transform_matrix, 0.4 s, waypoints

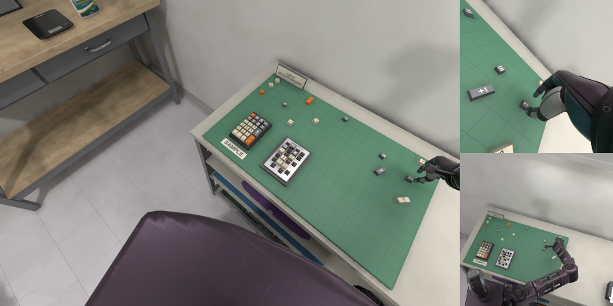R 531 -401 50, 0 0 -100, 98 -21 0, 13, tips 12 22 104, 12 57 105, 5 37 62, -8 33 55, -18 33 50. Base. Camera 109 24 587, 42 20 -89, 42 -91 0
matrix: 0.212 0.977 -0.001 0.531 0.977 -0.212 -0.002 -0.401 -0.002 0.000 -1.000 0.050; gripper: 0.013; thumb: 0.012 0.022 0.104; index: 0.012 0.057 0.105; middle: 0.005 0.037 0.062; ring: -0.008 0.033 0.055; little: -0.018 0.033 0.050
base: 0.000 0.000 0.000

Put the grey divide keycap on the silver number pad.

matrix: 0.178 0.984 -0.001 0.533 0.984 -0.178 -0.001 -0.401 -0.001 -0.001 -1.000 0.026; middle: 0.005 0.036 0.062
